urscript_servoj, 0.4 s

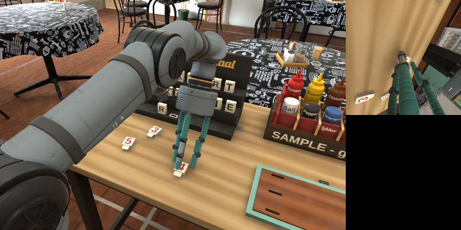R joints 9 -3 72 42 -42 116 -14, 583 -78 27, -47 0 -88, -44 -87 24, 44. Torso joints 712. Base. Camera 153 -252 511, 74 35 -58, 43 -90 1
servoj([0.1626, -0.0597, 1.2499, 0.7304, -0.7274, 2.0294, -0.2492])
rq_move(166)
set_torso([0.712])
set_base([0.000, 0.000, 0.0000])

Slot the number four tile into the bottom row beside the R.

servoj([0.1624, -0.0602, 1.2491, 0.7323, -0.7266, 2.0277, -0.2480])
rq_move(186)
